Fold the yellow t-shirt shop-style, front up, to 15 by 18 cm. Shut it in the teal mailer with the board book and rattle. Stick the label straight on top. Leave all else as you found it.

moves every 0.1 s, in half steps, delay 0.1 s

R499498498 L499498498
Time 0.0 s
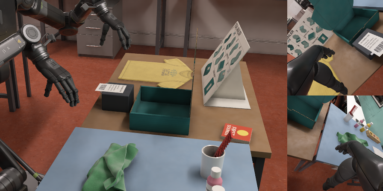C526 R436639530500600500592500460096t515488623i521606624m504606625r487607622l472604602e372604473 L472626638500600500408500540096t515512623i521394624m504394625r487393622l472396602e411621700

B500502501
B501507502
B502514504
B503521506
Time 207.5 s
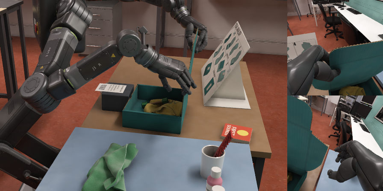C526 R531621518527593526595479477046t515521624i521599626m504565625r487569622l472590609e428622502 L553613589491580440401500515000t516463624i521449626m504448624r487448621l472449609e485576686

Rm500495500r500494500
Rt500503500m500495500r500494500
Rt500503500m500495500r500494500 Lt502485495i500506498l500502500
Rt500503500m500495500r500494500
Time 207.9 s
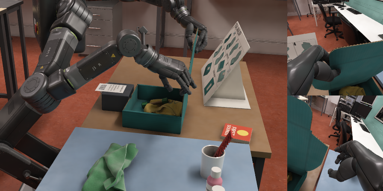C526 R531621518527593526595479477040t515524624i521599626m504559625r487562622l472590609e428622502 L553613589491580440401500515000t516463624i521449626m504448624r487448621l472449609e485576686

Rt500503500m500495500r500494500
Rt500503500m500495500r500494500
Rt500503500m500495500r500494500 Lm500502498r501501500l501503499
Rt500503500
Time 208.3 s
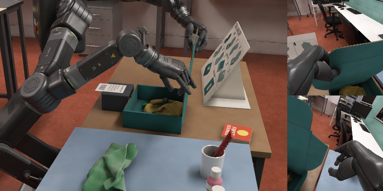C526 R531621518527593526595479477034t515528624i521599626m504553626r487554622l472590609e428622502 L553613589491580440401500515000t516462624i521449626m504448624r487448621l472450610e485576686

Rt500503500
Rt500503500
Rt500503500
R500496503t500503500
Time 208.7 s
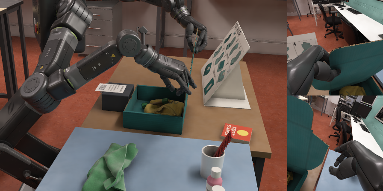C526 R531621518527593526595479477029t515531624i521599626m504550625r488551622l472590609e428622502 L553613589491580440401500515000t516463624i521449626m504448623r488448621l472451609e485576686

Rt500503500
Rt499503500
R500498503t499503500
Rt500503500
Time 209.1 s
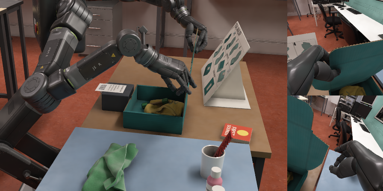C526 R531621518527593526595479477025t515534624i521599626m504550625r488551622l472590609e428622502 L553613589491580440401500515000t516463624i521449626m504448623r488448621l472451609e485576686

Rt500504500
hold
Rt500503500
Rt500503500
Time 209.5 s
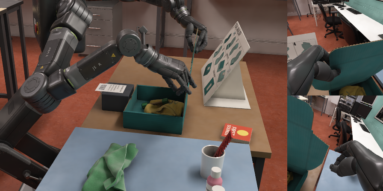C526 R531621518527593526595479477022t515538624i521599626m504550625r488551622l472590609e428622502 L553613589491580440401500515000t516463624i521449626m504448623r488448621l472451609e485576686

Rt500503500
Rt500504500
Rt500504498i500501500m500499499r500519500
Rt500501500i500504499m500500499r500514500
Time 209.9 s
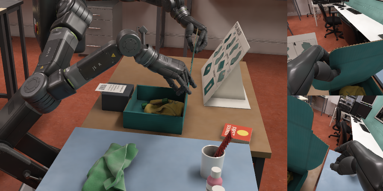C526 R531621518527593526595479477018t515542625i521600626m504550626r488551622l472590609e428622502 L553613589491580440401500515000t516463624i521449626m504448623r488448621l472451609e485576686

Rt500501500i500500499m500500499r500497499l501496500 Lt501486495m501501500l502502499
Rm500500501r500494499
Ri500496500m500500501r500494499l500496500
Ri500496500r500495500l500496500
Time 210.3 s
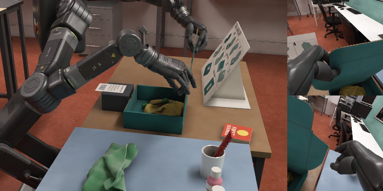C526 R531621518527593526595479477017t515543625i521599625m504551626r487556621l473586609e428622502 L553613589491580440401500515000t516463624i521449626m505448624r488448621l472451609e485576686

Ri500495500r500496500l500495500
Ri500496500r500495500l500495500
Ri500496500l500496500
Ri500496500l500495500
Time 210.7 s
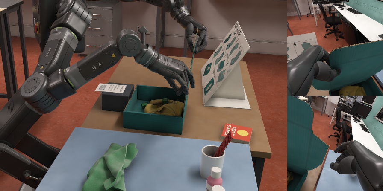C526 R531621518527593526595479477015t515543625i521593626m504551626r487551621l472580609e428622502 L553613589491580440401500515000t516463624i521449626m505448624r488448621l472451609e485576686

Rt500499500i500496500l500495500
Ri500496500l500495500
Ri500496500l500495500
Ri500496500l500495500
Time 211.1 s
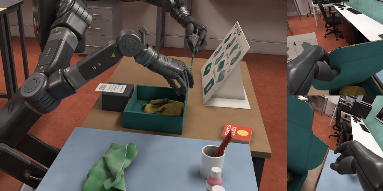C526 R531621518527593526595479477013t515542625i521588626m504551626r487551621l472574609e428622502 L553613589491580440401500515000t516463624i521449626m505448624r488448621l472451609e485576686

Ri500496500m500500499l500495500
Ri500496500l500495500
Ri500496500l500495500
Ri500495500l501494500
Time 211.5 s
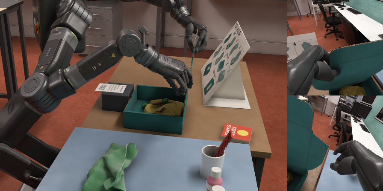C526 R531621518527593526595479477011t515542625i521584625m504551625r487551621l472568609e428622502 L553613589491580440401500515000t516463624i521449626m505448624r488448621l472451609e485576686

Ri500495500l501494500
Ri500495500l501494500
Ri500495500l500495500
Ri500495500l500495500
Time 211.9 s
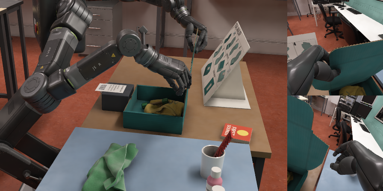C526 R531621518527593526595479477008t515542625i521578626m504551625r487551621l473561609e428622502 L553613589491580440401500515000t516463624i521449626m505448624r488448621l472451609e485576686

Ri500495500l500495500
Ri500495500l500494500
Ri500494500
Ri500494500
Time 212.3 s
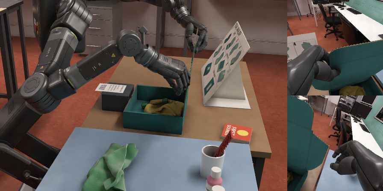C526 R531621518527593526595479477005t515542625i521572626m504551625r487551621l472555609e428622502 L553613589491580440401500515000t516463624i521449626m505448624r488448621l472451609e485576686

R505498503501502502500i500494500
R509496505504504505500i500494500
R515494506506506508500i500494500
R518494506508508509500i500494500
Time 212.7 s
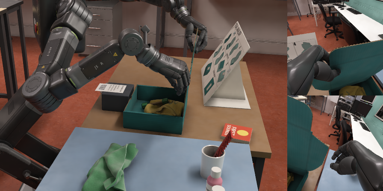C526 R532621519525593527595481475001t515542625i521565626m504551625r487551621l472553609e429621501 L553613589491580440401500515000t516463624i521449626m505448624r488448621l472451609e485576686

R521492506506508511500i500494500
R521492506507510512500i500494500
R521494506509508511500i500494500
R518494506508508509500i500494500
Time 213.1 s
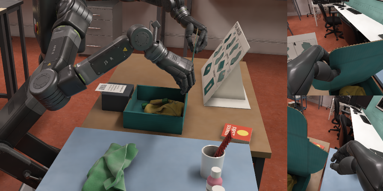C526 R536620520519593531594491468000t515542625i521557626m504551625r487551621l472553609e436617498 L553613589491580440401500515000t516463624i521449626m505448624r488448621l472451609e485576686

R514494504505506506500i500494500
R509496505504504505500t501511496i500494497m500497499
Rt502522491i500489495m501494498
Rt503528487i499487493m501493497
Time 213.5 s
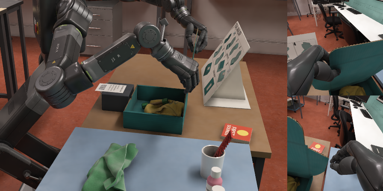C526 R539620520516593534594497465000t515544624i521553625m504550625r487551621l472553609e441614496 L553613589491580440401500515000t516463624i521449626m505448624r488448621l472451609e485576686

Rt502518493i499491496m500496498
Rt501507497i499495498m500498499
Rt500499500i500498499m499500500
hold
hold
